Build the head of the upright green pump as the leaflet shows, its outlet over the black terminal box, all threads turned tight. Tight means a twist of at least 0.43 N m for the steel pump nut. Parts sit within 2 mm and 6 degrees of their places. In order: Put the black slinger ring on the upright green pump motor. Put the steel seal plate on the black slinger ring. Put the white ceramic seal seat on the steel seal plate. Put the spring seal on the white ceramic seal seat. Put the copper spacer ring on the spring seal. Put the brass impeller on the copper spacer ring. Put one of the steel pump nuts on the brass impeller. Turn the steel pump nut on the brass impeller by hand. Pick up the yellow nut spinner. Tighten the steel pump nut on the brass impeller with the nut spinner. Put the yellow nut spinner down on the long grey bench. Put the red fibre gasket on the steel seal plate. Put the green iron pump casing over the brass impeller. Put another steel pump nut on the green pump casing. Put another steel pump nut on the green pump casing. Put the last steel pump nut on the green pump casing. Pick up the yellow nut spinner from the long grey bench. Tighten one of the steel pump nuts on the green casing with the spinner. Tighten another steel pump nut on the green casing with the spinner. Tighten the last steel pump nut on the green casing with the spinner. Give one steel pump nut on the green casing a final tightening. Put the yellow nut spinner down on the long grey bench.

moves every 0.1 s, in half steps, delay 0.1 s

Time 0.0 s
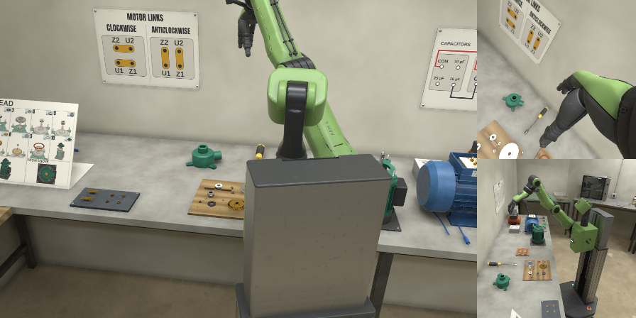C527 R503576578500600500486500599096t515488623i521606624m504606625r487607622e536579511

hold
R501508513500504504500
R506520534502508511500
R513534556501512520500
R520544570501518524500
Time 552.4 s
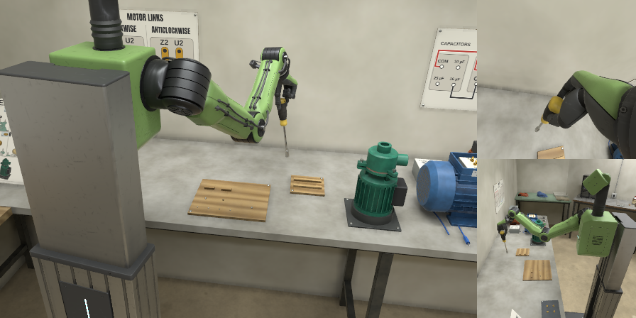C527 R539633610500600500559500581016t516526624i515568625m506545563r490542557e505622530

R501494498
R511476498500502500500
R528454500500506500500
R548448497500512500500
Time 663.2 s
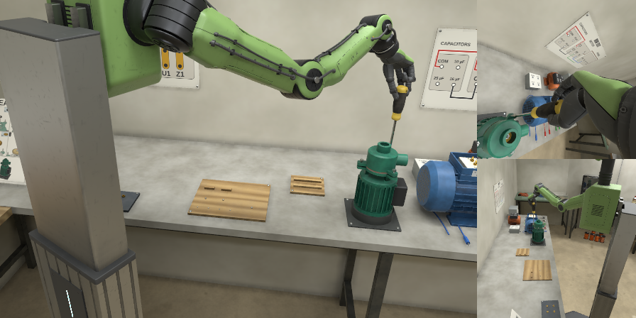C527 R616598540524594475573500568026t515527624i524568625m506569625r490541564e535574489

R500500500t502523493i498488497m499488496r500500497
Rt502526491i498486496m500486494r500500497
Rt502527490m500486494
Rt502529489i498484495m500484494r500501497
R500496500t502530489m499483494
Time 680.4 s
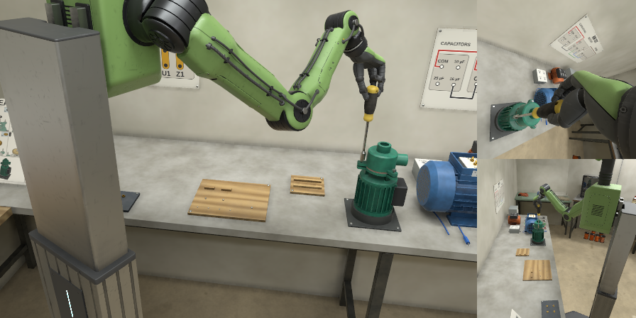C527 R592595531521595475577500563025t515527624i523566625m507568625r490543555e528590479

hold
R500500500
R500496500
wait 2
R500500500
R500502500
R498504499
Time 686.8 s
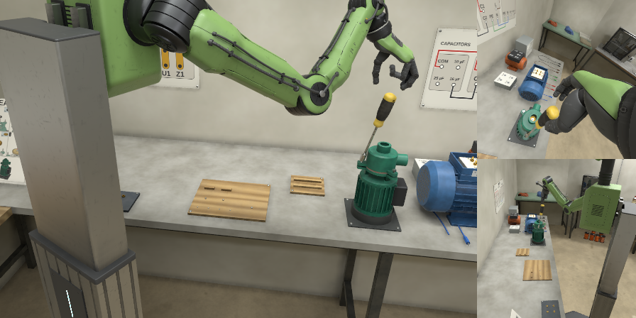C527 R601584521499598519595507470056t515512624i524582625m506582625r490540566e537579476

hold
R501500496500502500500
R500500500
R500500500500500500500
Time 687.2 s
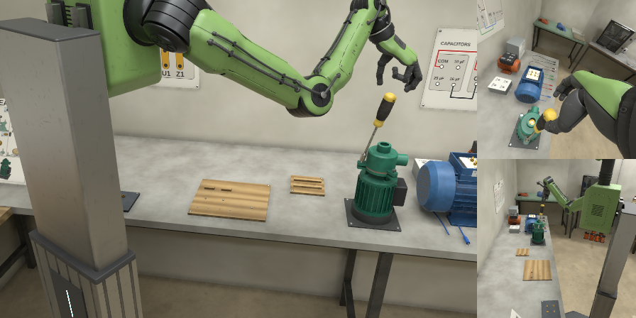C527 R602584520501598522593507463056t515512624i524582625m506582625r490540566e537579474

R500506500502502501500t500504500i500499500m500499500
R499520497501508503500t500508499i500497500m500497500r500500498
R497532497502512505500t500503500i500499500m500499500r500499500
R496536499503514508500t500505500i500497500m500497500r500500499
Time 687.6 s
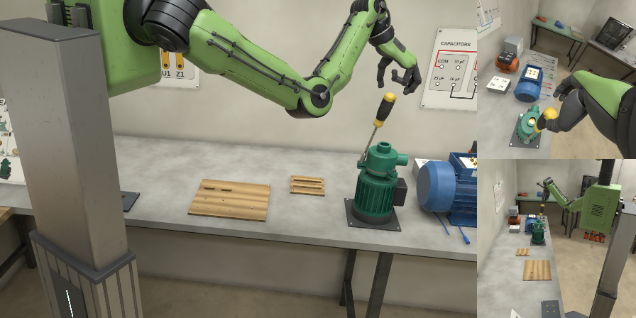C527 R602587519501597523591508460049t515517624i524580625m506581625r490540565e537580474

R495534502503512508500t500497500i500499500m500499500r500500501
R494534504502510505500t500497500
R494530504501506503500
R495524502
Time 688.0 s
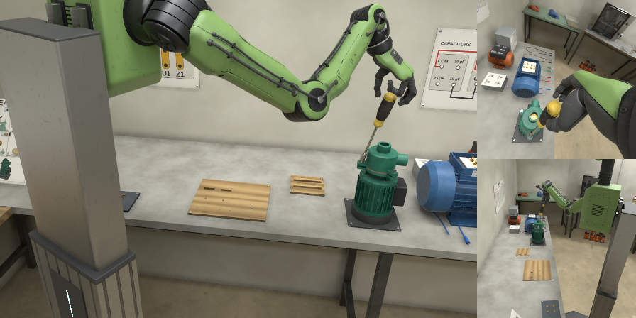C527 R601594520498597525587513453049t515515624i524579625m506579625r490540566e536582474

R497516503500500500500
hold
R499502502
hold
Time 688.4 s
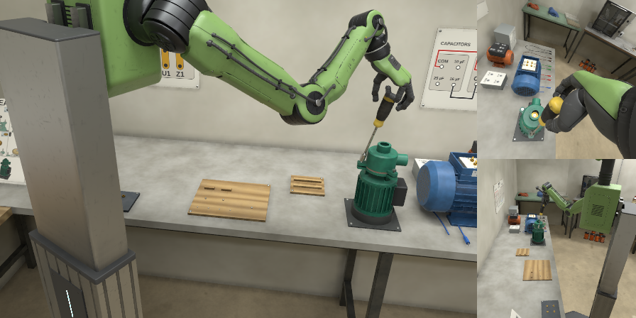C527 R601597520498597525587514453050t515514624i524579625m506579625r490540566e534584473

hold
Rt500505500i500495500m500495500
hold
Rt500505500i500495500
Rt500504500i500496500m500496500
Rt500504500i500496500m500496500
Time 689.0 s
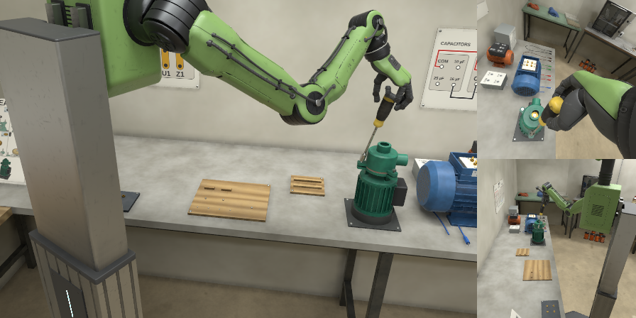C527 R601597520498597525587514453040t515519624i524574625m506574625r490540566e534584473

Ri500496500m500496500
Rt500504500i500496500m500496500
Rt500504500i500496500m500496500
Rt500504500i500496500m500496500
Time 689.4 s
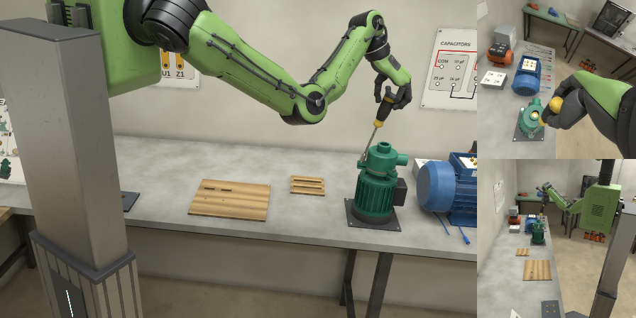C527 R601597520498597525587514453032t515523624i524570625m506570625r490540566e534584473

Rt500499500i500501500m500496500
Ri500501500m500496500
Rm500498500
Rt500508499i500496500
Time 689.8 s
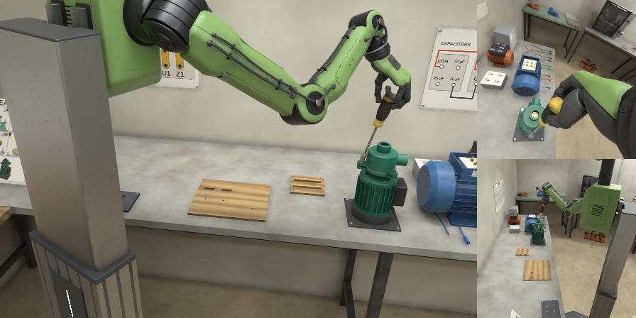C527 R601597520498597525587514453030t515522624i524569625m506565625r490540566e534584473

Rt501514498i499493499m500498499r500500497
Rt501510498i499495499
Rt500509498i499495499m500496498r500500497
Rm500495498r500500497
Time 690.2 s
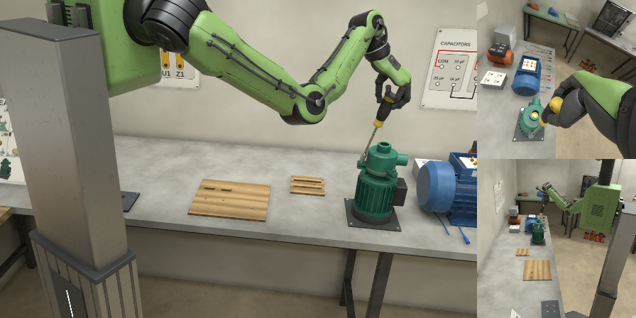C527 R601597520498597525587514453027t515525624i524568626m506566625r490540563e534584473

hold
Rt501509498r500500497
Rr500501497
hold
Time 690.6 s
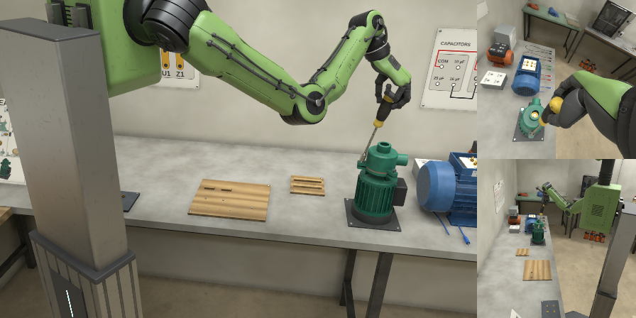C527 R601597520498597525587514453026t515525624i524568626m506566625r490541559e534584473

Rt501511497i499494498r500501497
R497500501501498498500m500495498r500501498
R494500504501498496500
R492500505501498496500r500501499
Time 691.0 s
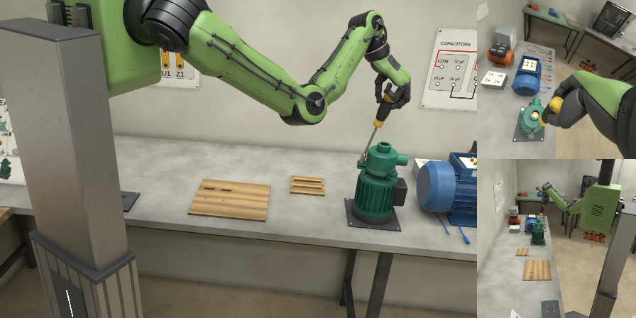C527 R601597520499597525587513453026t515526624i523568625m506565625r490542557e534584473

R491500507504496495500
R489500511505496493500
R489500511505496493500
R489500511505496493500
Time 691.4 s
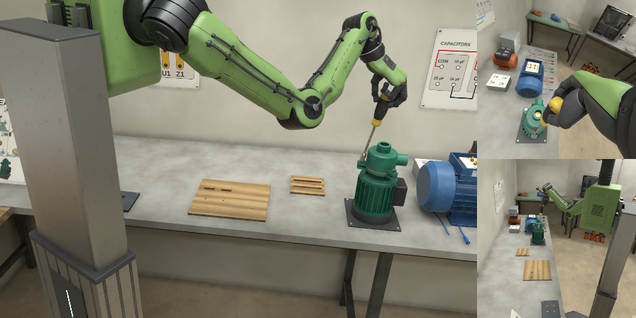C527 R599597522503596528589510456026t515525624i523568625m506565625r490543556e533587472

R489500511505494493500
R487500512505494491500t500512498i500494499
R489500511505494493500r500501500
R490500509504496495500m500496499
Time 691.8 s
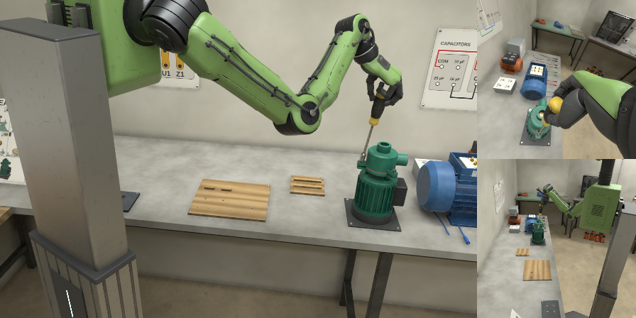C527 R597596524507595531591507459026t515525624i524567625m506565624r490543556e531589470

R493500508504496495500t500514497
R495502507t500512497
R498502506t500513497
Rt500514496i499493498m500495499
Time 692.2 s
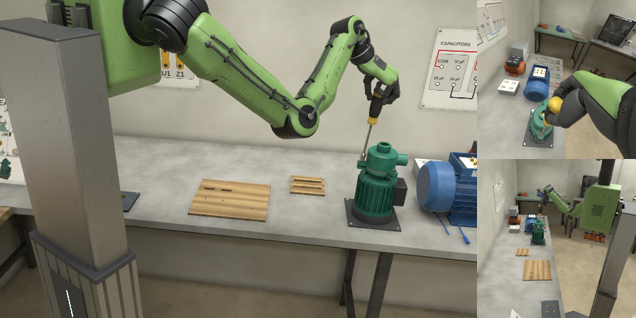C527 R595596525509594533592505461026t515525625i524568625m506565624r490544556e530591469

Rt501516496i499492498m500494499
Rt501517495m500494498
hold
R499502504501498498500
R496504505501496498500
R495506509501494498500
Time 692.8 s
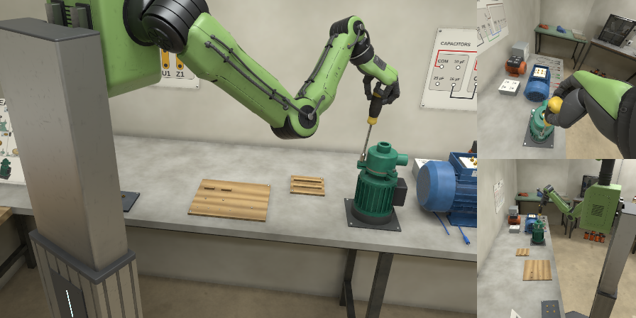C527 R595596525509594533592504462025t516526624i524567625m506565624r490544556e530591469

R491506512500492496500
R491506514500490496500
R490506515500488496500
R491506514500490496500
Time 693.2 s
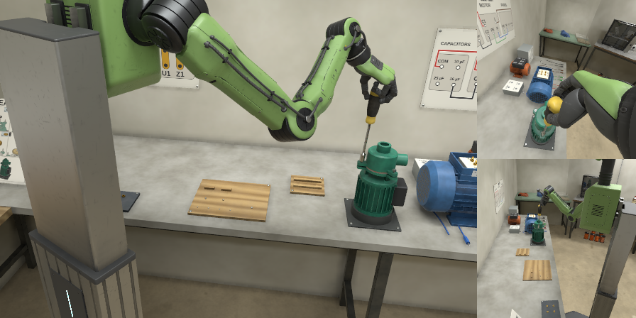C527 R594596527510594534594501467026t517525624i524567625m506565624r490544556e529592469

R491506512501492496500
Rt498517495m500495499
hold
R498506506499498502500
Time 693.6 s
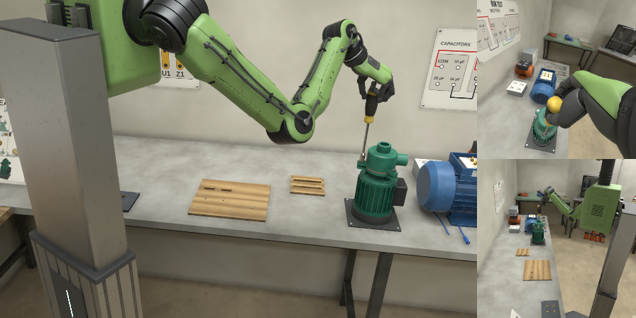C527 R593596528512593534596499471026t517525624i524567625m506565624r490544556e528593468

hold
hold
R499506504502502501500
R499508504507504498500t497517495
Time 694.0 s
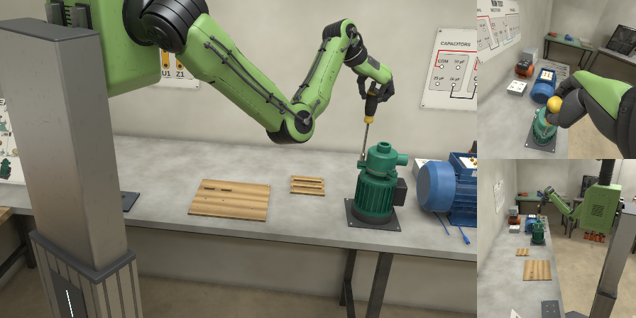C527 R592596528512593534596499471026t517525624i524567625m506565624r490544556e527593468

R499508504511506498500
R497508503514508497500
R499508504517510496500
R499508502517510496500
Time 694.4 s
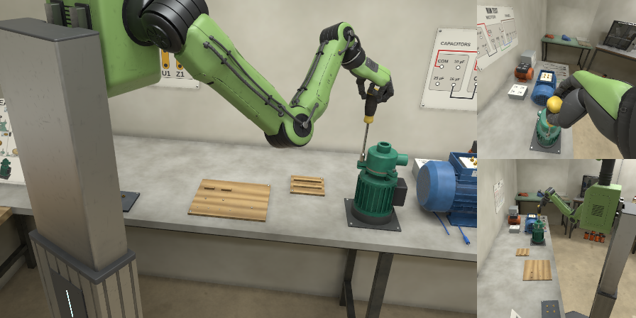C527 R592596528516590541594499466026t516526624i524567625m506565624r490544556e527595466

R497508501517508496500
R497508501517506494500
R497508501517506494500
R500510500517506494500
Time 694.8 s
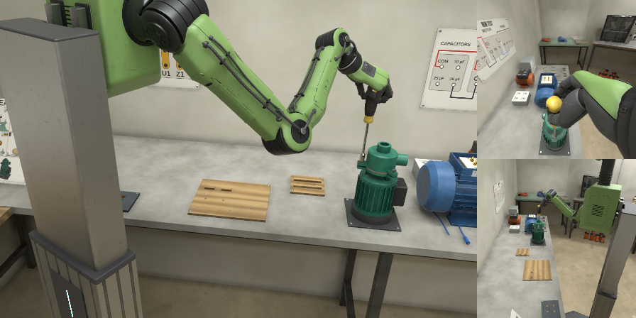C527 R592597528523583551592499460026t515526624i525568625m506566624r490544556e525597460

R500510500515504493500
R499508502513502494500
R499508502510502497500
hold
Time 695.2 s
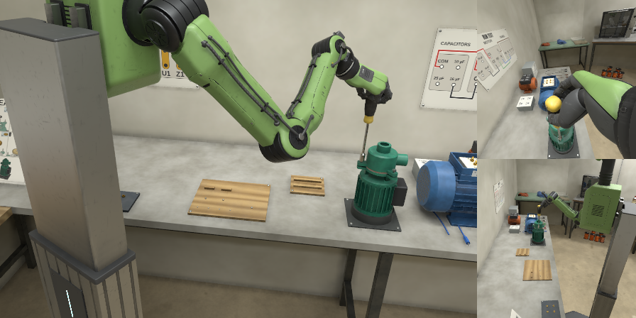C527 R592597528527577557591499458026t515526624i525568625m506566624r490544556e524599456

hold
R502502501
Ri498491497m500493499
R501502503
hold
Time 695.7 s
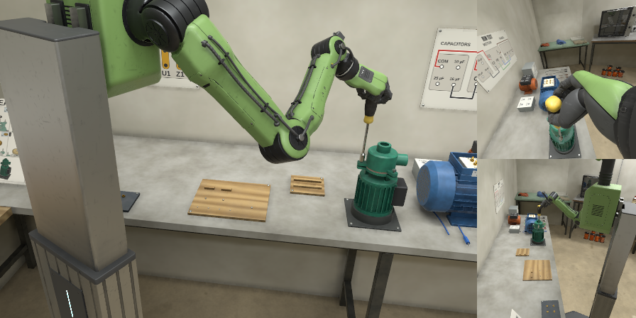C527 R592597528528577558590500457025t515526624i525567625m506566624r490544556e523599456

R500500500500500500500
hold
hold
Rt501516496
Rt501515496i498492498
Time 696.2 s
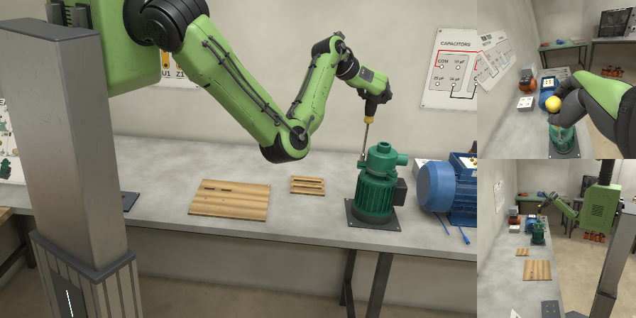C527 R592596528528577558590500457025t514526624i524567625m506566625r490544556e524599456

R500504504497498501500t500507498i499496499m500497499
R502506507495498502500t499500500i500501500m500501500
R502506507486496508500t500499500i500502500m500502500
R503506508475494514500t500498500i500503500m500503501
R506502511461484519500t500498500
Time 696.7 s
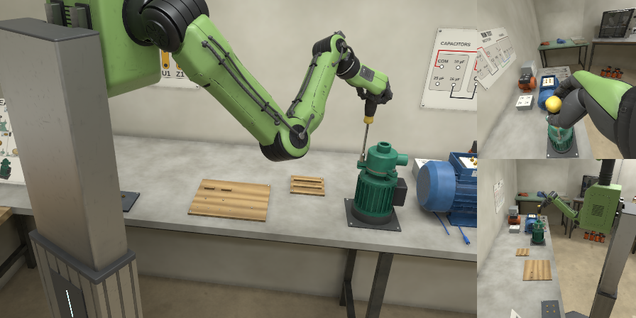C527 R592597528525580554591500458029t514525624i525569625m506567625r490544556e524598458

R508498512445470526500m500502500
R508494514437450525500m500502500r500499501
R506496513435432518500r500498503
R503498510439418509500r500498506
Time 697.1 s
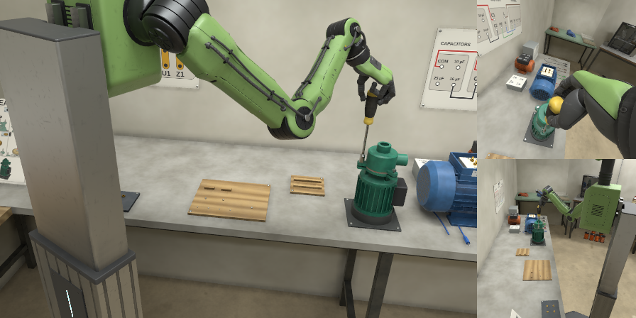C527 R593598529502597525597503478033t514523624i524571625m506570625r490543556e529591473

R499500508444412500500m500501500r500498506
R495500509450408491500i499500500r500499505
R492502510453408484500r500499503
R491502507454410474500t501500500r500500503
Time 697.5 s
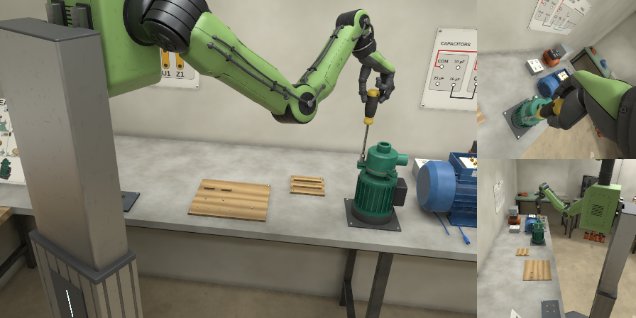C527 R593598530499599483593507536033t514523624i524571625m506571625r490541563e530586481

R488504504457412466500
R487504501463422462500
R489504500472440466500
R493502502483462476500
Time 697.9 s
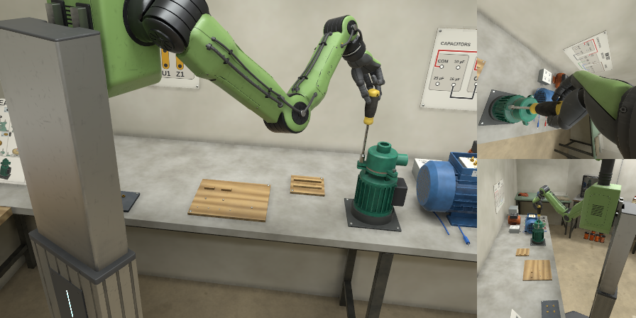C527 R592598530537586465557509582034t515523624i524571625m506571625r490541566e526592478

R497502501494484489500
hold
hold
hold
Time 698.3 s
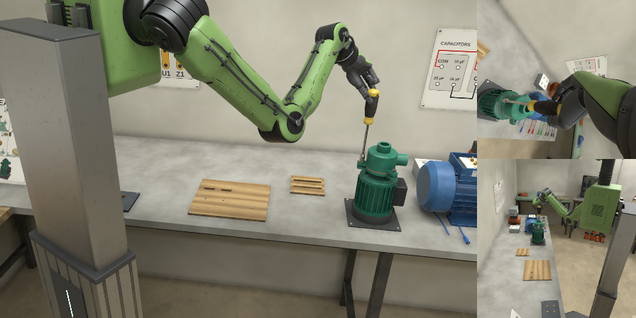C527 R592598530553578466543510590034t515523624i523571625m506571625r490541566e523596475

R500498500499502502500t500504500i500496500m500495500
R500498500501504503500
R499500502503508508500t500501500i500495500m500495500
R502500501505514510500t500504499i500499499m500499499
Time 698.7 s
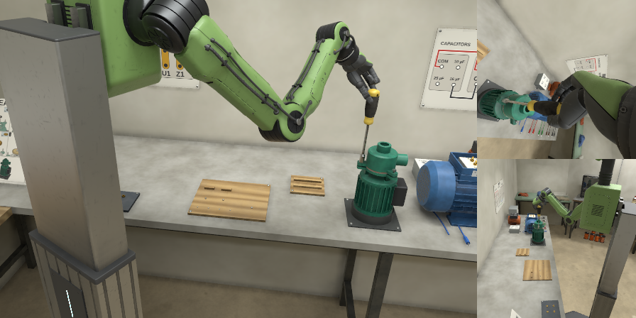C527 R592598530551579466544510589031t515523625i524569625m506569626r490541566e524595475

R504498500510526519500t501513497i499496499m500496498r500500498
R509498499515542527500t502521494i499493498m500494497r500500497
R511498500526560533500t502520494i499491498m500492497
R511498498532576534500t501519495i499490498m500491497r500500497
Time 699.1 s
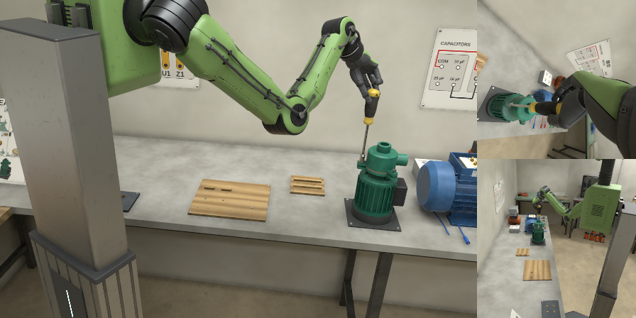C527 R592598530534587464559511580028t516525624i523569625m506568625r490541564e526591479

R511498494538586530500r500500497
R507498492538588523500
R504500491541590516500r500501497
R504500491541590509500
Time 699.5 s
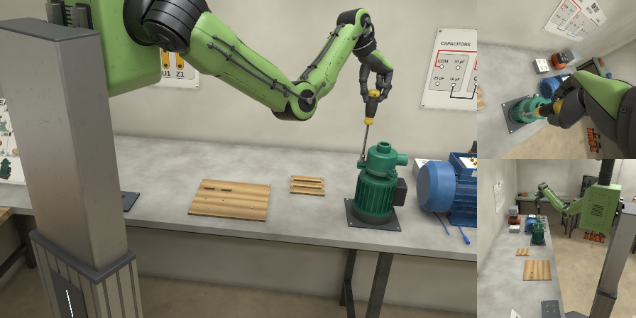C527 R593598530496598480592511537026t516526624i524567625m506568624r490541561e531584482

R500500489546590503500
R497502492550586493500i499493498r500501497
R492504493558578484500
R490506492563568475500
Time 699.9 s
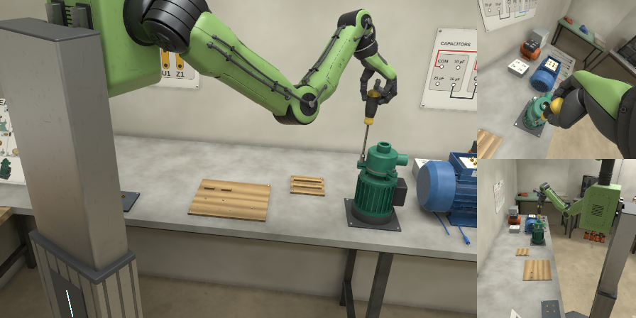C527 R593598529493598518597511479026t515526624i524566625m506568624r490542558e531587477

R490506492560546472500
R493506495549526472500
R496504500530510484500
R499502504513504494500t504519495i498491497r500501500
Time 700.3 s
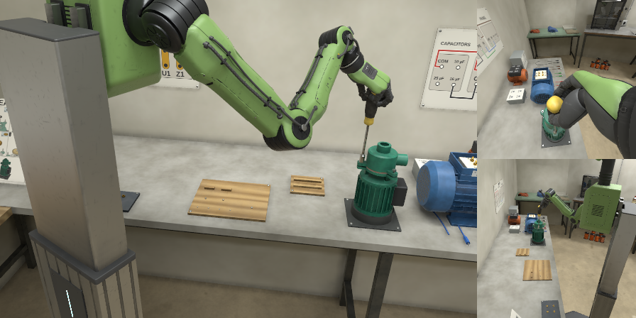C527 R593598528522582553586509450027t514526624i524568626m506568624r490542556e525597463

R500502506
hold
Rt503514496i499493498m500493498
R499500502497498501500t501505499i500498500m500498500
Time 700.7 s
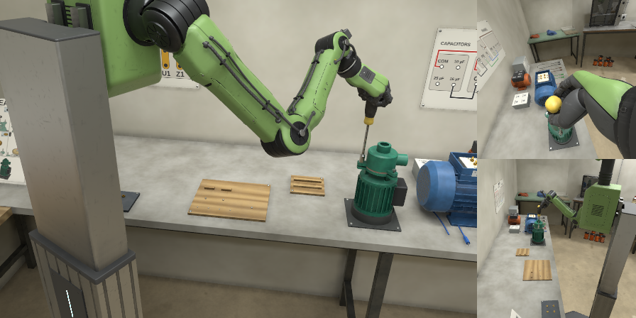C527 R592598528525579557585510449027t514526624i524568625m506568624r490543556e524598461

R501500503493498506500t500499500i500501500m500501500
R502498505483496511500t500498500i500502500m500502500
R503498508472488517500i500502500m500502500
R506496511457472524500
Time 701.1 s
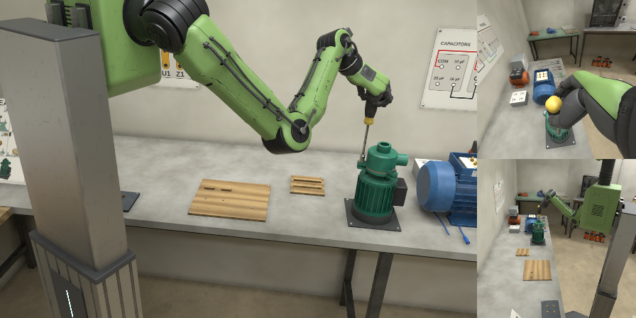C527 R592598528521583552586510450031t514524624i524569626m506570624r490543556e525596464

R508494512447454527500
R508494512442434523500t500499500i500501500m500499500r500499501
R504496512443416515500r500499502
R500498511445404505500r500499503
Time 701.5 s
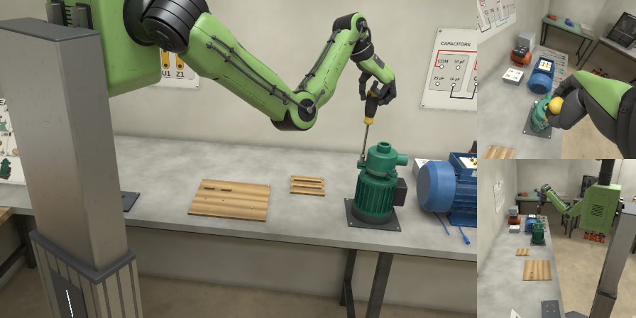C527 R593598529495598521596511474032t514523624i525571626m506571624r490543556e530587477

R496498509450400496500m500500501r500499503
R494500510454398487500t501500501i499500500m500501501r500499505
R490502509455400478500r500499505
R487504506457402466500t501500500m500501500r500499505
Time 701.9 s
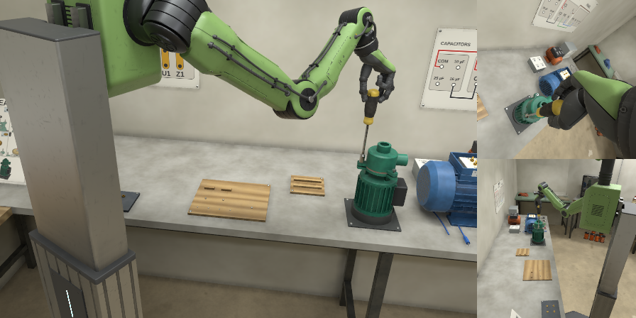C527 R593598530501597475588511546033t514522624i524571626m506570625r490541561e530586482

R486504503460408459500
R487504501468426460500
R489504500479448466500r500500501
R494502500489472479500
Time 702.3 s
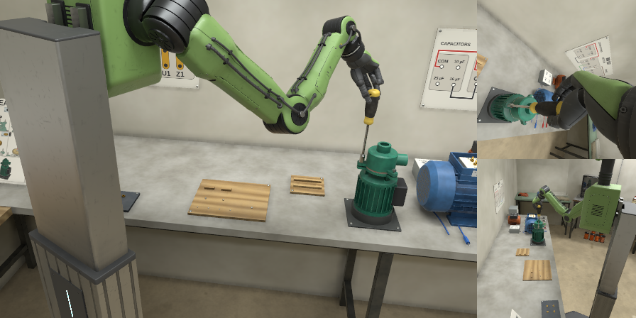C527 R592598530540584464554510584034t515523624i524571626m506571625r490540565e525593478

hold
R501500503498498499500
hold
hold
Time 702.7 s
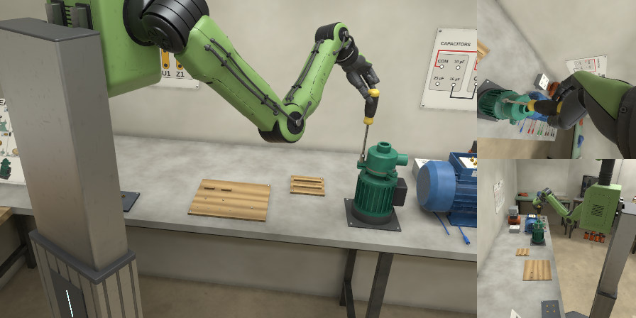C527 R592598530553578466543510590034t515523624i524571626m506571625r490541566e523596475

R500500500501502503500t500502500i500497500m500498500
R500500500503504503500t500505500i500494500m500495500
R500500500504508506500i500494500
R503498499505514510500t500499500i500499500m500495500
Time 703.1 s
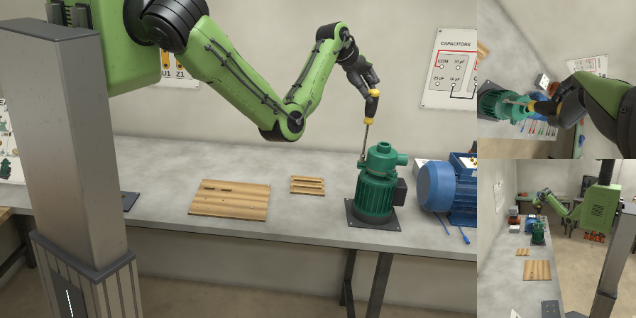C527 R592598530551579466544510589030t515524624i524569626m506569625r490541566e523595475

R506498500510526519500m500495500
R508498501515542527500m500495500
R511498500526560533500t501506499i500496499m500499499
R511498498532576534500t502516497i499492498m500498498r500500498
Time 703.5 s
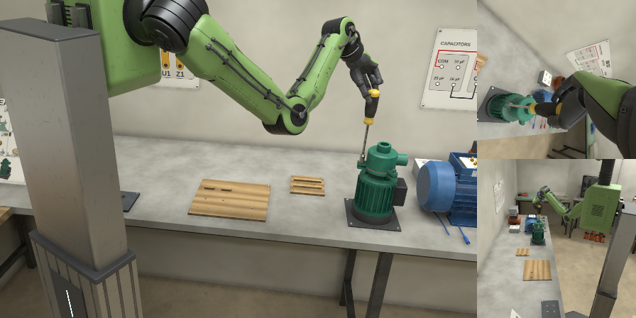C527 R592598530534587464559510580029t514522624i524568626m506564626r490541566e526591479

R511498494537586531500t502523494i499489497m499494497r500500497
R508498490538590523500m499492497
R506500490541590516500t501513497i499493498m500494498r500500497
R502500490542590508500r500500497
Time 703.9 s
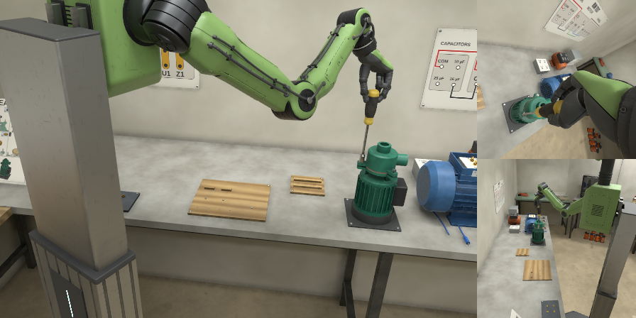C527 R593598530496598480592512537024t515526624i524565625m506565624r490541563e531584483

R500500489545588500500t501514496
R497502490550586493500t502517495i499493498m500493498r500501497
R493504491558580484500t502519495i499492498m500492498
R491506490563568475500r500501497
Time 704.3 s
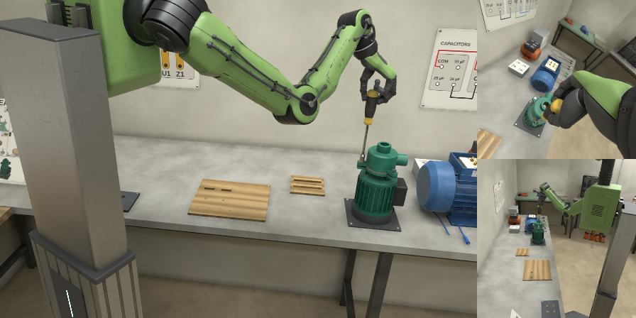C527 R593598529493598518597511479024t515526624i524564625m506565624r490541560e531587478

R490508492558546471500
R491508495549526474500t502520494r500501498
R496506500531512482500
hold
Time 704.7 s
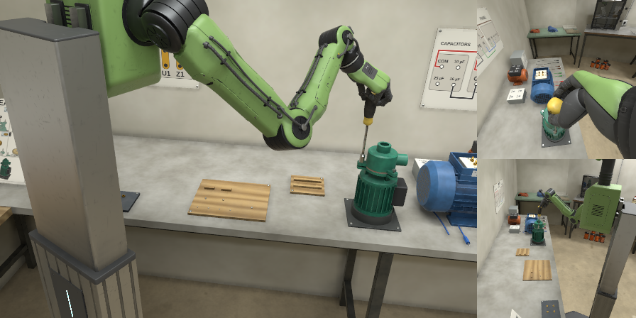C527 R592598528522582553586509450024t514526624i524564625m507565624r490542557e525597463

R502502507503500499500
R500502504
Rt502515496i498494498m499493498
R499502502497498501500t501505499i499498499m500498499
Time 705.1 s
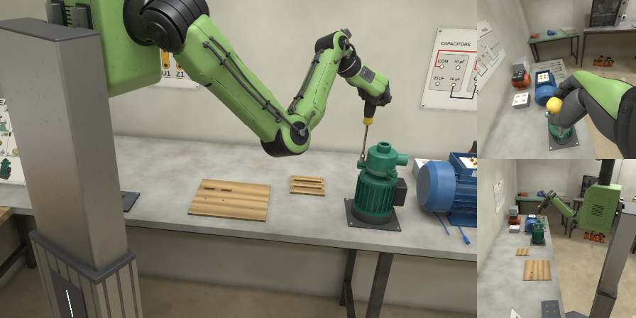C527 R592598528525579556585510449024t514526624i524564625m507565624r490543556e524598461

R501502503494498504500t500499500i500501500m500501500
R504500506485496511500t500498500i501502500m500502500
R505498508472488517500t500497500i500503500m500503501
R506496511457472524500t500497500i500503500m500503501
